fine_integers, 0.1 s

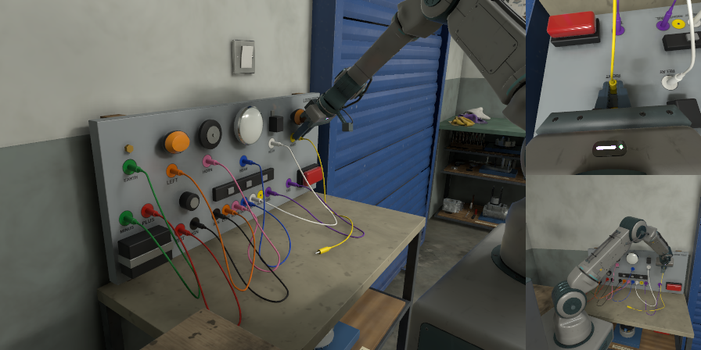R 758 -257 237, 70 9 -71, -14 99 0, 12. Base. Camera 8 620 453, 69 -67 -29, -70 -72 0
75763,-25745,23720,-1612,23500,630,1207,0,0,0

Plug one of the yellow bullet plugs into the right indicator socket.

75554,-25690,23709,-1617,23502,635,2597,-3,0,-1
